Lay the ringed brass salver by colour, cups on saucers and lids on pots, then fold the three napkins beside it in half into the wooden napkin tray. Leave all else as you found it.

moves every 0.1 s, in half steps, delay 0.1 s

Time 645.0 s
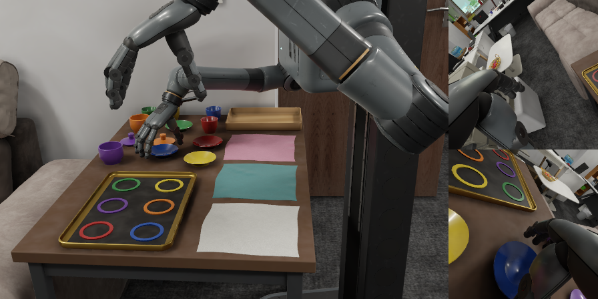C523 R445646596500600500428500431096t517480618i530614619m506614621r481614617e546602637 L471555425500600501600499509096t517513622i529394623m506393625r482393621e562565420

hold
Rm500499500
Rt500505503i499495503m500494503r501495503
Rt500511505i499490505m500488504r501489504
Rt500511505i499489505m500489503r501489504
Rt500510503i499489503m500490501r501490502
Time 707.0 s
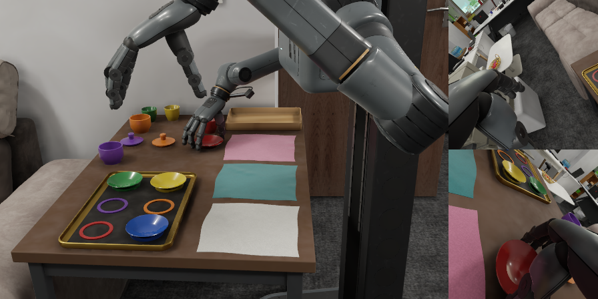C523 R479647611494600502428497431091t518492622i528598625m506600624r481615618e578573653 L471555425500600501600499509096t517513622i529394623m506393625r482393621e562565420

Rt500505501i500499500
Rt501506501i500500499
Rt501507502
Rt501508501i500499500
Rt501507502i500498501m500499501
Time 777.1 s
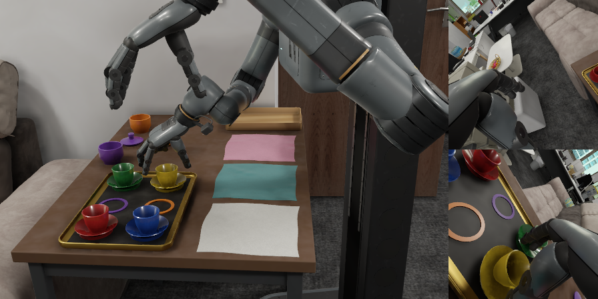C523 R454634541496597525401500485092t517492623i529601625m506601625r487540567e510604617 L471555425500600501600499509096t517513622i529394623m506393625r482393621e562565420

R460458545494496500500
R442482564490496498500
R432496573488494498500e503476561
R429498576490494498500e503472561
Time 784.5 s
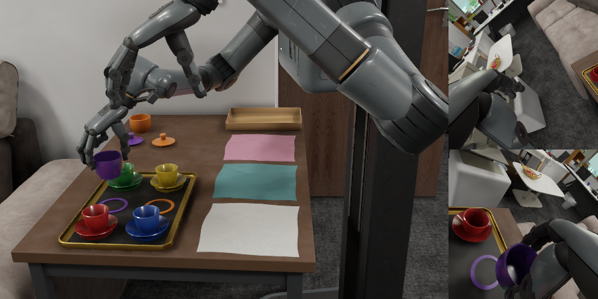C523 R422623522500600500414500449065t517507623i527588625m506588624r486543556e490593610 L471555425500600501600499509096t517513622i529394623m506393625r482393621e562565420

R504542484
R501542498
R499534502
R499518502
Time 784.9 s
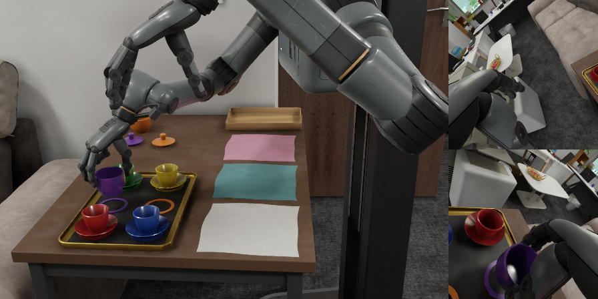C523 R424631517500600500415500447065t517507623i527588625m506588624r486543556e491595607 L471555425500600501600499509096t517513622i529394623m506393625r482393621e562565420

hold
hold
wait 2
R500500500
R500504500
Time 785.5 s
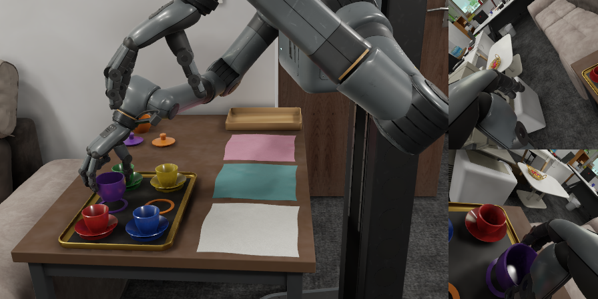C523 R424634517500600500415500447065t517507623i527588625m506588624r486543556e492595607 L470555425500600501600499509096t517513622i529394623m506393625r482393621e562565420

R501508498
R501510498
R500510500502500501500t502513500
R501508503
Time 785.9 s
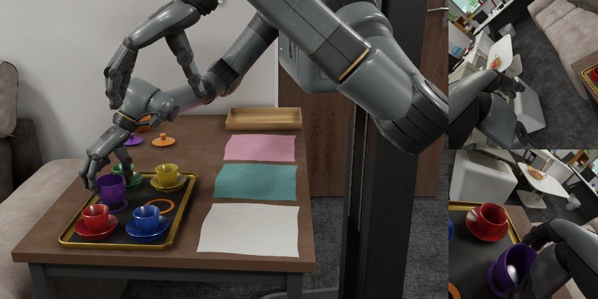C523 R423635517500600500415500447065t517507623i527588625m506588624r486543556e492595606 L470555425500600501600499509096t517513622i529394623m506393625r482393621e562565420

R500508500
R500508500
R500508500e499498504
R500508500e499498504
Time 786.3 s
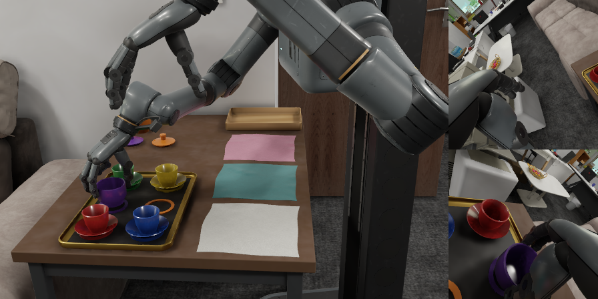C523 R423638517500600500415500447065t518507624i527588625m506588624r486543556e492596606 L471555425500600501600499509096t517513622i529394623m506393625r482393621e562565420

R500508500
R502510501
R500510500t500513500
R500508500
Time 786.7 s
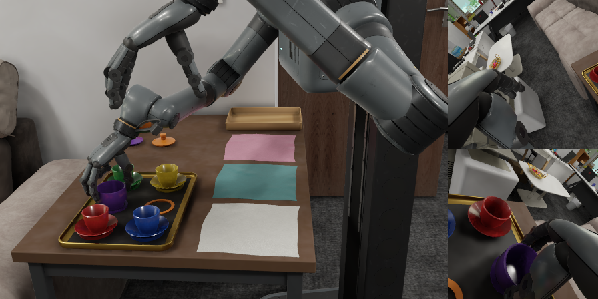C523 R424640517500600500415500447065t518507624i527588625m506588624r486543556e492596606 L470555425500600501600499509096t517513622i529394623m506393625r482393621e562565420

R500498500
hold
R500500500
hold
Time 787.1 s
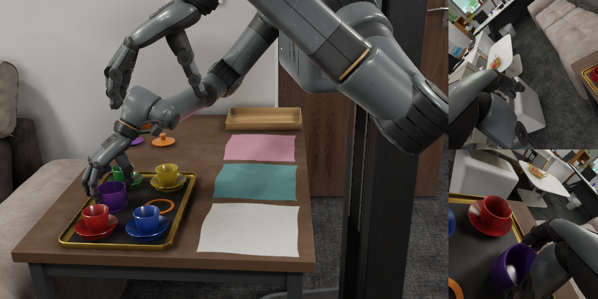C523 R423640517500600500415500447065t517506624i527588625m506588624r486543556e492596606 L470555425500600501600499509096t517513622i529394623m506393625r482393621e562565420

hold
hold
Rt500510500i500496500m500495500
Rt500504500i500498500m500498500
Rt500499500i500501500m500501500
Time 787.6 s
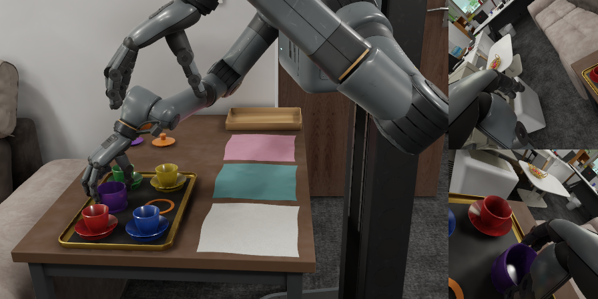C523 R424640517500600500415500447067t517506624i527588624m506589625r486543556e492596606 L471555425500600501600499509096t517513622i529394623m506393625r482393621e562565420

Ri500501500m500501500
Rt500498500i500502500m500502500
Rt500498500i500502500m500502500
Rt500495500i500505500m500505500r500500501
Rt500490500i501510500m500510500r500499505
Rt500490500i501509500r500497506
Rm500506500r500498507
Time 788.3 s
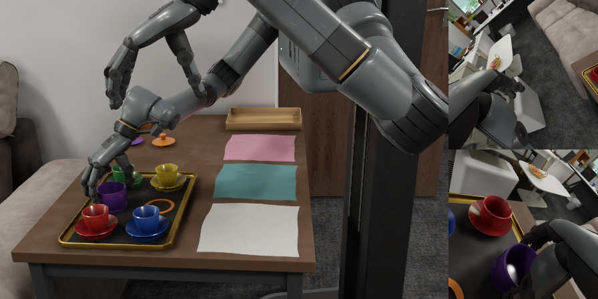C523 R424640517500600500415500447078t517500624i528595625m506594625r486543557e492596606 L471555425500600501600499509096t517513622i529394623m506393625r482393621e562565420

Rr500499506
Rm500501500
hold
Rr500500501
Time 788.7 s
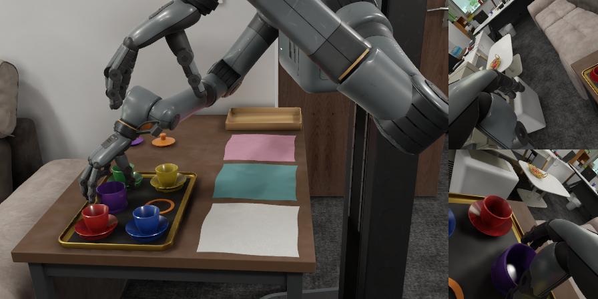C523 R424640517500600500415500447091t517493624i528600625m506600625r487541565e492596606 L471555425500600501600499509096t517513622i529394623m506393625r482393621e562565420

hold
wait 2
R500490500
R499474502
R499452508
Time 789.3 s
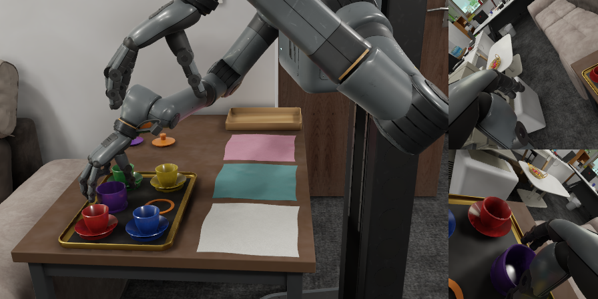C523 R424639517500600500415500447091t517493624i528600625m506600625r487541566e492596606 L471555425500600501600499509096t517513622i529394623m506393625r482393621e562565420

R499438519500504500500
R499450547500514500500
R498476574503522499500
R496492590503526499500
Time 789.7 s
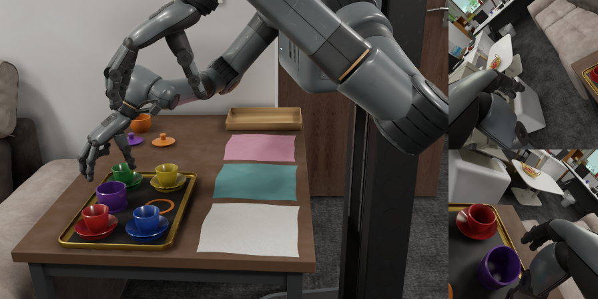C523 R423628524499600500412500453091t517493624i528600625m506601625r487541566e492595610 L471555425500600501600499509096t517513622i529394623m506393625r482393621e562565420

R496498595502528501500
R496502597502528501500e531504554
R496502597503526499500
R496500597503526499500
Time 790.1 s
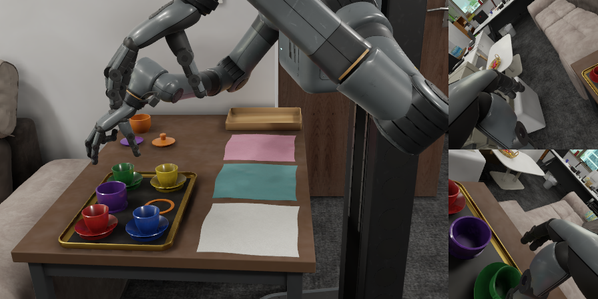C523 R422628545499600502404500473091t517493624i528600625m506601625r487541566e498596621 L471555425500600501600499509096t517513622i529394623m506393625r482393621e562565420

R496500595502528501500
R496500595502528501500
R497500593503526499500
R498500596503528499500e530492539
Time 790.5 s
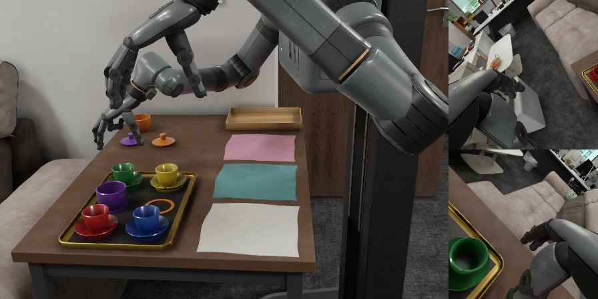C523 R421627566500600502400500493091t517493624i528600625m506601625r487541566e506597631 L471555425500600501600499509096t517513622i529394623m506393625r482393621e562565420

R496500597502528501500
R496500595502520501500
R497500597500516500500
R498500596500512500500
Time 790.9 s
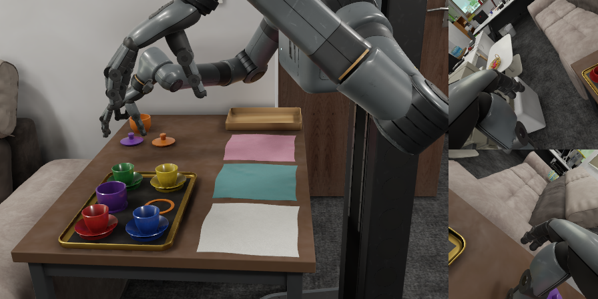C523 R420627587500600503401500511091t517493624i528600625m506601625r487541566e513595639 L471555425500600501600499509096t517513622i529394623m506393625r482393621e562565420

R501500594500508500500
R500500596502508501500e534476541
R500500596502508501500e531474537
R499500594500508500500e528476532
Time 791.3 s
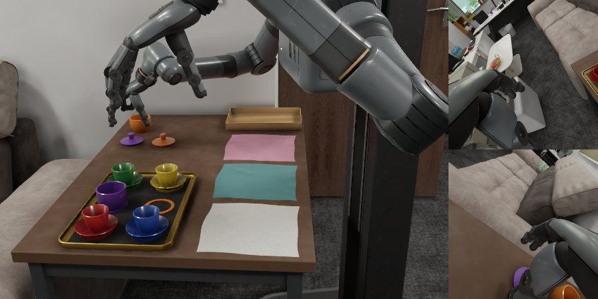C523 R420627608500600503402500518091t517493624i528600625m506601625r487541566e521591648 L471555425500600501600500509096t517513622i529394623m506393625r482393621e562565420

R499502594500510500500
R500500596500510500500
R500500596500508500500
R500500596502508501500
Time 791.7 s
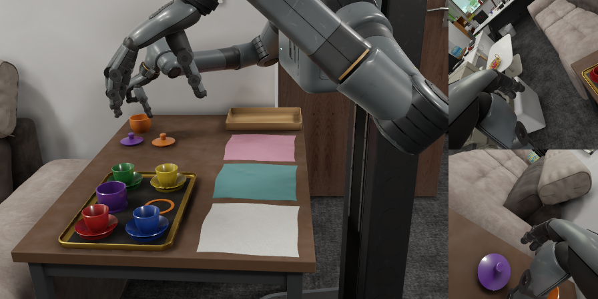C523 R420628629501600503403500525091t517493624i528600625m506601625r487541566e527586654 L471555425500600501600499509096t517513622i529394623m506393625r482393621e562565420

R499500594502508501500
R499502581500508500500
R501506566500506500500
R500516540500504500500
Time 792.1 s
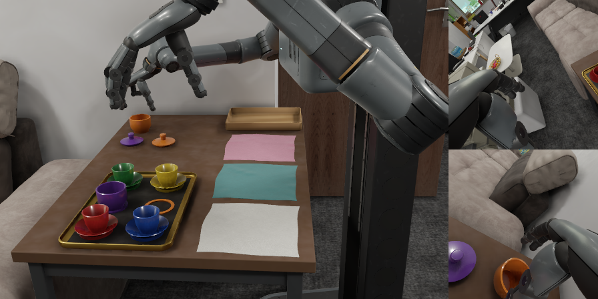C523 R419628648501600503405500530091t517493624i528600625m506601625r487541566e531582658 L471555425500600501600500509096t517513622i529394623m506393625r482393621e562565420

R500526517
R499520502e500500500
R500508500
R500500500
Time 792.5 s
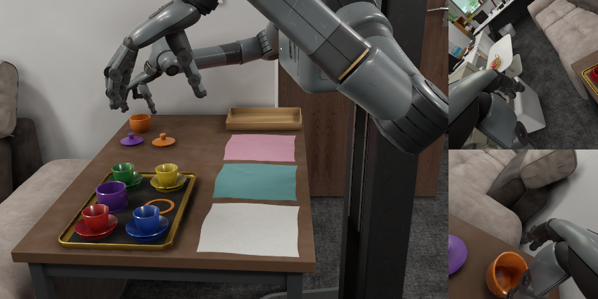C523 R419632652501600503405500531091t517493624i528600625m506601625r487541566e531582658 L470555425500600501600499509096t517513622i529394623m506393625r482393621e562565420

hold
hold
R500504500
R500510500
R500516500
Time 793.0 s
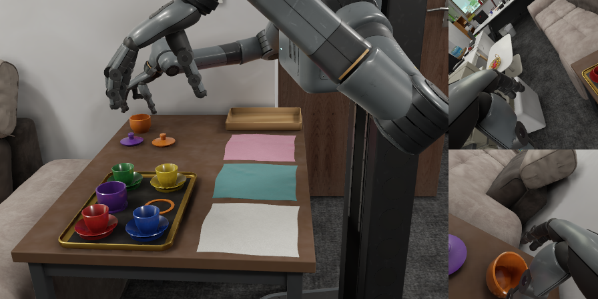C523 R419632652501600503405500531091t517493624i528600625m506601625r487541566e531582658 L471555425500600501600499509096t517513622i529394623m506393625r482393621e562565420

R501522498
R501524498502500501500
R500524500
R500520500
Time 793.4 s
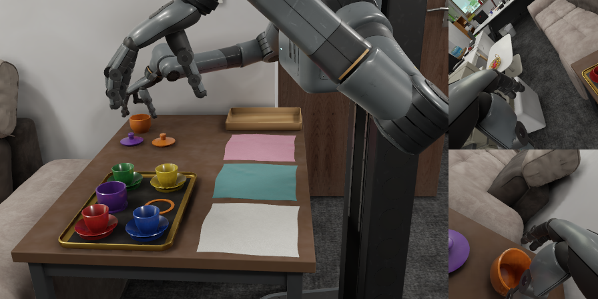C523 R419637652501600503405500531091t517493624i528600625m506601625r487541566e532584657 L471555425500600501600499509096t517513622i529394623m506393625r482393621e562565420

R500516500
R500514500
R501512498
hold
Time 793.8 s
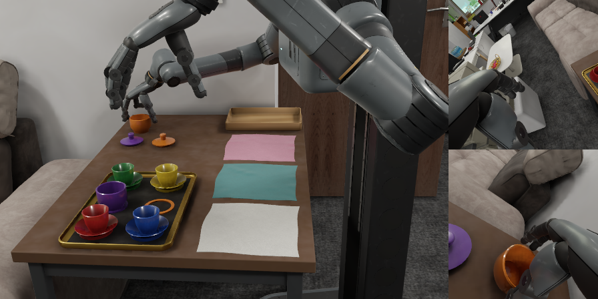C523 R419641652501600504405500531091t517493624i528600625m506601625r487541566e531585656 L471555425500600501600499509096t517513622i529394623m506393625r482393621e562565420

hold
hold
Rt500505500i499494500m500495500
Rt500510500i499489500m500490500
Rt500511500i499488500m500488500
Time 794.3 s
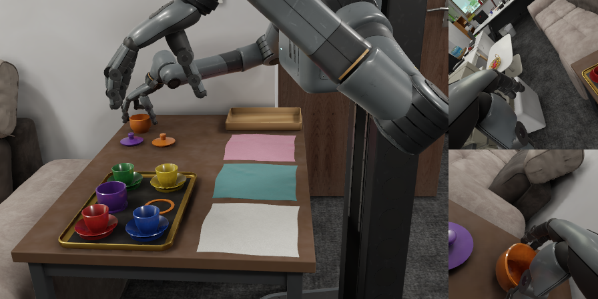C523 R419641652501600504405499531089t517494624i528599625m506600625r487541566e532586655 L471555425500600501600499509096t517513622i529394623m506393625r482393621e562565420

Rt500510500i499488500m500488500
Rt500510500i499488500m500488500
Rt500502500i500501500m500488500
Rt500504500i500499500m500500499
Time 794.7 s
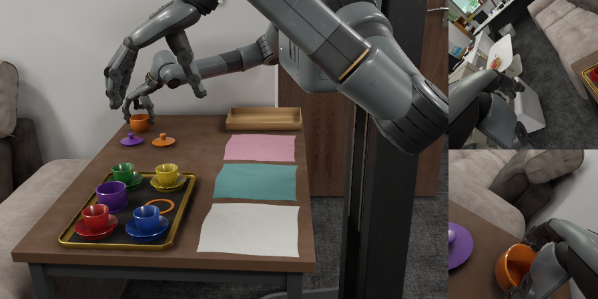C523 R419641652501600504405499531066t517504624i527586625m506587625r487541566e532586655 L471555425500600501600499509096t517513622i529394623m506393625r482393621e562565420

Rt501510500i500498500m500500499r500500498
Rt501516500i500494500m500499499r500500497
Rt500513500m500496499
Rt500513500i499493500m500493500r500500497
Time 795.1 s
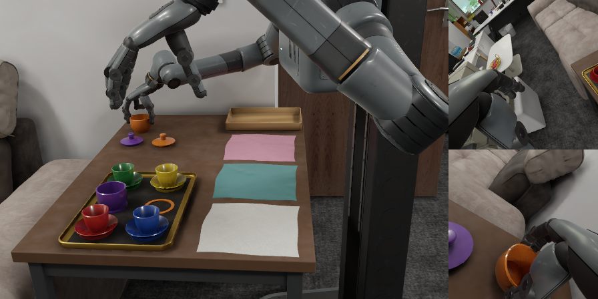C523 R419641652501600504405499531065t517505624i527586625m506587624r487541564e532586655 L471555425500600501600499509096t517513622i529394623m506393625r482393621e562565420

Rr500500497
hold
Rt501513500m500494499r500500497
hold
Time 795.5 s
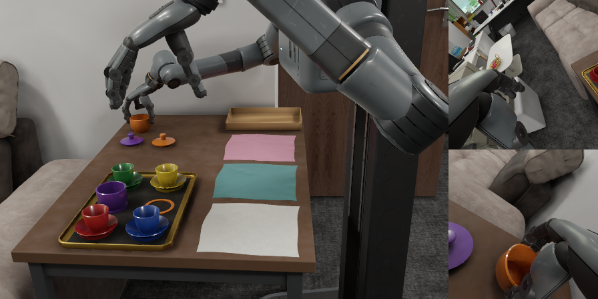C523 R419641652501600504405499531065t516505624i527586625m506587625r487541561e532586655 L471555425500600501600499509096t517513622i529394623m506393625r482393621e562565420

R500498500
R500492500r500501498
R500484500
R500476500
R500462500t502513500r500501498
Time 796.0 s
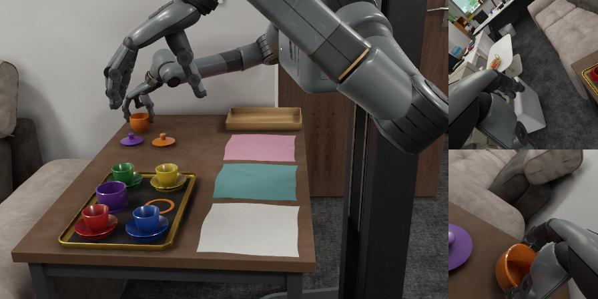C523 R419640652501600504405499531065t516505624i527586625m506587625r487541558e532585656 L470555425500600501600499509096t517513622i529394623m506393625r482393621e562565420

R501440498
R504432489501498498500
R509444471501496498500
R512464451500492500500
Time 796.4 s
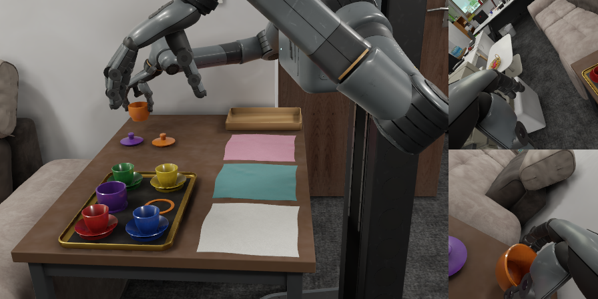C523 R420629651501600504405500531065t517505624i527586625m506587625r486542556e532581658 L470555425500600501600499509096t517513622i529394623m506393625r482393621e562565420

R517482434500490500500
R518492424500488500500e501504498
R518498419498488499500e500506496
R520498420498488499500e497510492
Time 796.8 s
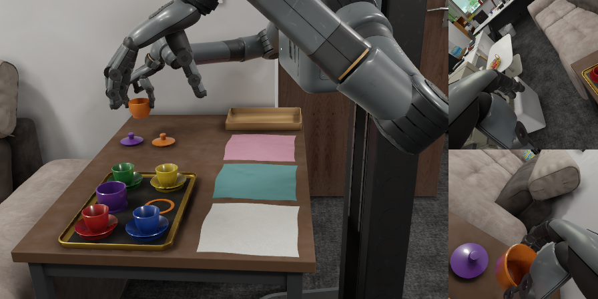C523 R423624637501600504403500524065t517505624i527586625m506587625r486542556e532581659 L471555425501600501600499509096t517513622i529394623m506393625r482393621e562565420

R520498418500488500500e495512492
R520498418500486500500
R520498420499486497500
R518496419498488499500
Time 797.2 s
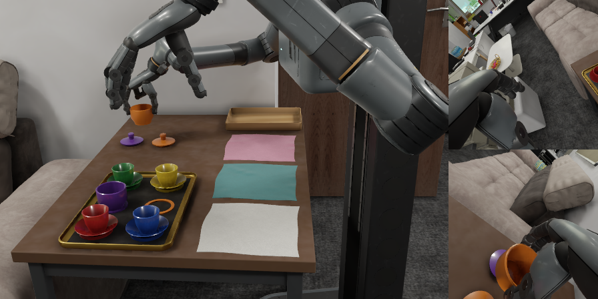C523 R427623619500600504401500515065t517505624i527586625m506587625r486542556e531584657 L471555425501600501600499509096t517513622i529394623m506393625r482393621e562565420

R518496419500488500500
R520498418500488500500
R520498418498488499500
R520498418498488499500
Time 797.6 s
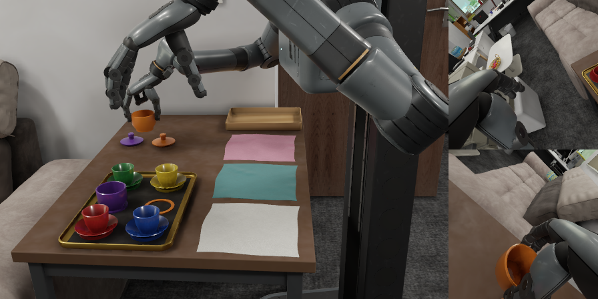C523 R432623599500600504400500504065t517505624i527586625m506587625r486542556e527589652 L470555425500600501600499509096t517513622i529394623m506393625r482393621e562565420

R520498420500486500500
R518498417500486500500t500513500
R518498419498486499500
R518498419498486499500e468512471
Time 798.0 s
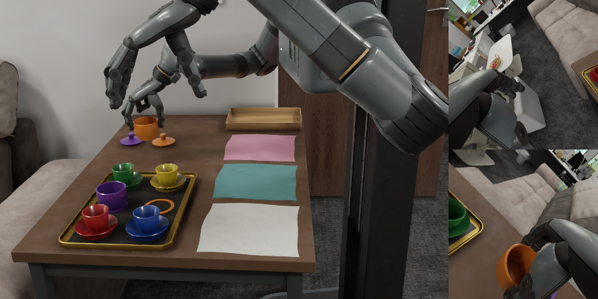C523 R436622583500600504400500495065t517505624i527586625m506587625r486542556e522592647 L471555425500600501600499509096t517513622i529394623m506393625r482393621e562565420

R518498417500484500500
R518498419500484500500
R518500419498484499500
R518500419498484499500
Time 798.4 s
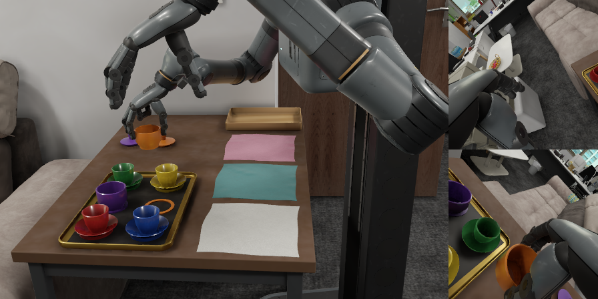C523 R440622566499600504401500484065t517505624i527586625m506587625r486542556e516595640 L471555425500600501600499509096t517513622i529394623m506393625r482393621e562565420

R518500419500484500500
R518498419500484500500
R516498418500484500500
R518498417498484499500
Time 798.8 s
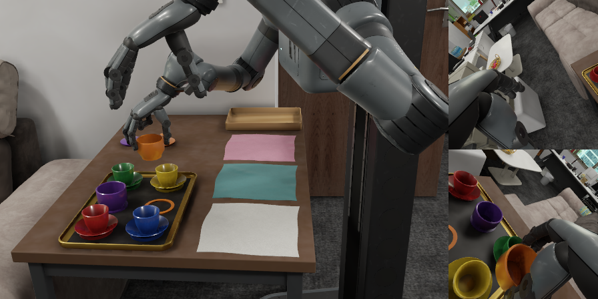C523 R444622548499600504404500472065t517505624i527586625m506587625r486542556e509599630 L471555425500600501600499509096t517513622i529394623m506393625r482393621e562565420

R518500417498484499500e468502454
R518500419500484500500
R518498419500484500500
R516502423498484499500
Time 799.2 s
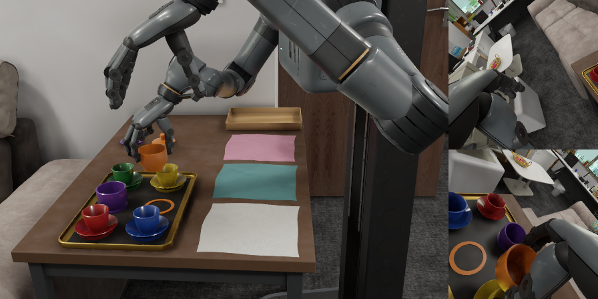C523 R448622529499600504408500461065t517505624i527586625m506587625r486542556e502600619 L471555425500600500600499509096t517513622i529394623m506393625r482393621e562565420

R516510429498484499500
R512522447500488500500
R506536472
R504544491
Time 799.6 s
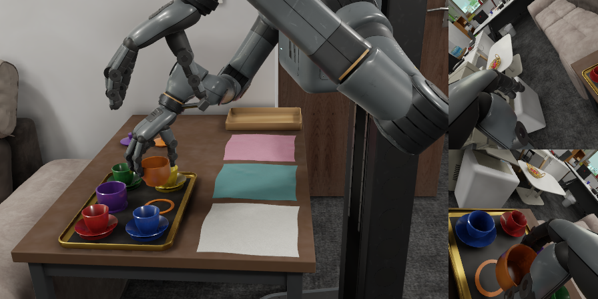C523 R451625514499600504413501451065t517505624i527586625m506587625r486542556e498600609 L471555425500600501600499509096t517513622i529394623m506393625r482393621e562565420

R501540498
R500528500
R500512500
hold
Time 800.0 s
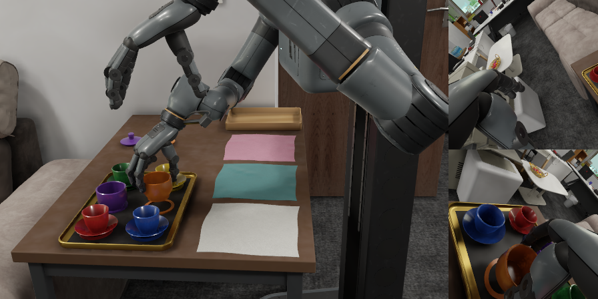C523 R452633513499600503413501450065t517505624i527586625m506587625r486542556e501601609 L471555425500600501600499509096t517513622i529394623m506393625r482393621e562565420

hold
hold
R499502502
R499506502
R502510501
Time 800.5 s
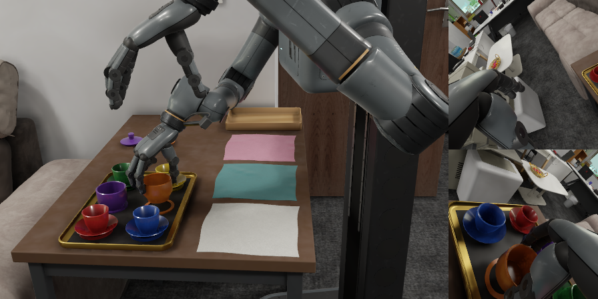C523 R452634513499600503413501450065t517505624i527586625m506587625r486542556e501601609 L471555425500600501600499509096t517513622i529394623m506393625r482393621e562565420

R502510501
R500508500
R500508500
R500510500
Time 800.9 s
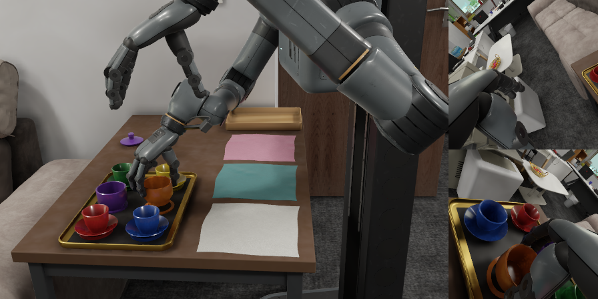C523 R452636513499600503413501450065t517505624i527586625m506587625r486542556e501602609 L471555425500600501600499509096t517513622i529394623m506393625r482393621e562565420

R500510500
R502508501499500502500
R502508501e498498506
R500508500
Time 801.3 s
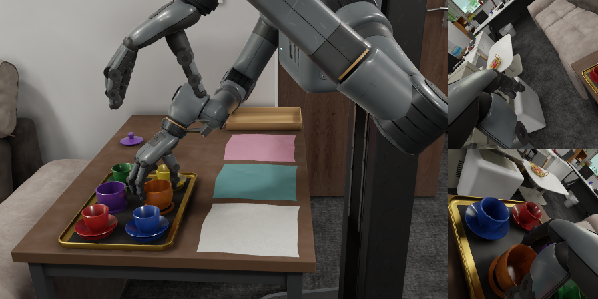C523 R452638513498600503413500450065t517505624i527586625m506587625r486542556e502602609 L470555425500600501600499509096t517513622i529394623m506393625r482393621e562565420

R497508501
R500508500
R502508501
R500498500
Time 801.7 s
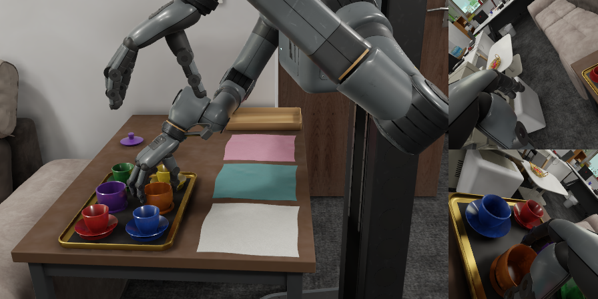C523 R452640513498600503413499450065t516505624i527586625m506587624r486542556e502602610 L471555425500600501600499509096t517513622i529394623m506393625r482393621e562565420

hold
hold
hold
Rt502513500
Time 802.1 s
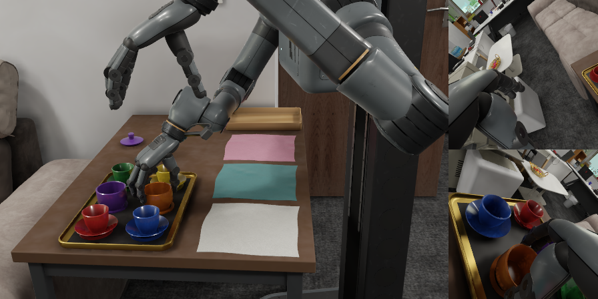C523 R452640513498600503413500450065t516505624i527586625m506587624r486542556e502602610 L470555425501600501600499509096t517513622i529394623m506393625r482393621e562565420

hold
R502500501t501508500i500496500m500496500
Rt500501500i500499500m500499500
Rt499499500i500501500m500501500
